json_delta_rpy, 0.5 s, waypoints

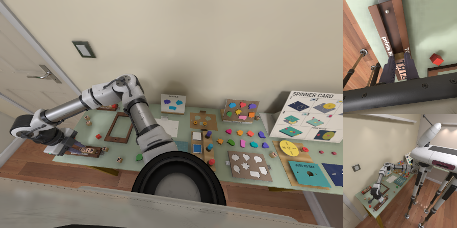R 377 486 40, 0 -15 -99, 100 1 0, 20. Base. Head 7 54. Camera 242 9 604, 58 7 -81, 12 -99 0

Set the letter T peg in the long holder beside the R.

{"arm": {"position": {"x": -0.3, "y": 0.2, "z": -5.4}, "rotation": {"roll": 0.0, "pitch": 0.0, "yaw": 0.5}, "grip": 0.30}}
